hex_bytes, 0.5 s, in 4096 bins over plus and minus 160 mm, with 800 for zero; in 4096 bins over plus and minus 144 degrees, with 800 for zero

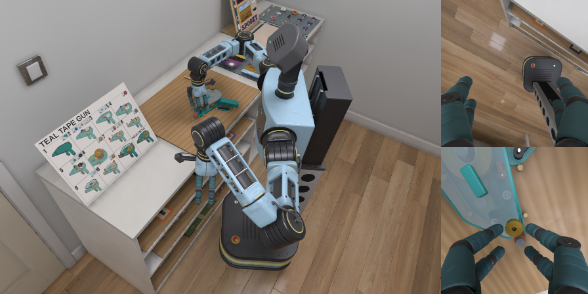R -54 992 1144, 0 100 0, 52 0 -85, 30, tips 18 -23 131, 19 23 132, -19 22 131, -19 -22 131. L 1 790 553, 0 100 0, 4 0 100, 112, tips 19 66 131, 19 -66 131, -19 -66 131, -19 66 131. Base. Camera 1064, 4 75 66, 100 -6 0

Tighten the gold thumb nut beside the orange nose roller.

8788C47FF8008014AFBBF800800800800800800800800800800800800800800800800800800000800800800800800800800800800800800800800800800
